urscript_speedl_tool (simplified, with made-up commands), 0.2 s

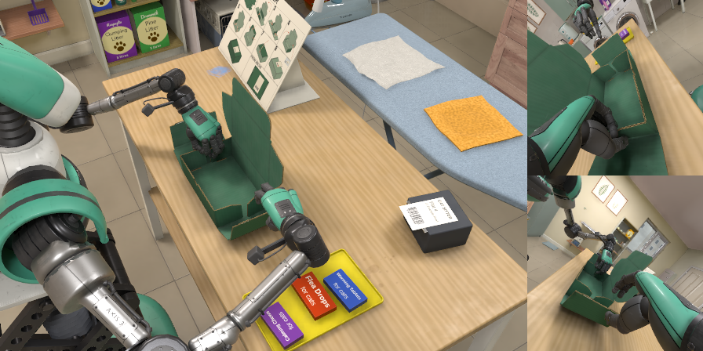R -19 889 755, -19 85 50, -32 -53 78, 37, tips 15 28 124, 21 81 125, 4 78 124, -9 35 64, -20 35 59. L -188 979 1047, 5 100 0, -71 3 70, 4, tips 20 -25 125, 21 -31 94, 3 -56 123, -13 -61 122, -15 -44 99. Base. Camera 1026, -2 71 70, 100 3 0

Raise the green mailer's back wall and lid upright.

right: speedl(in_tool([0.000, 0.000, 0.000, 0.00, 0.00, 0.00]), a=5)
right: rq_move(157)
right: set_thumb([0.000, 0.000, 0.000])
right: set_index([0.000, 0.000, 0.000])
right: set_middle([0.000, 0.000, 0.000])
right: set_ring([0.000, 0.000, 0.000])
right: set_little([0.000, 0.000, 0.000])
left: speedl(in_tool([0.000, 0.000, 0.000, 0.00, 0.00, 0.00]), a=5)
left: rq_move(238)
left: set_thumb([0.000, 0.000, 0.000])
left: set_index([-0.015, 0.019, -0.010])
left: set_middle([0.001, -0.055, 0.017])
left: set_ring([0.000, 0.000, 0.000])
left: set_little([0.002, -0.017, 0.005])
set_base([0.000, 0.000, 0.00])
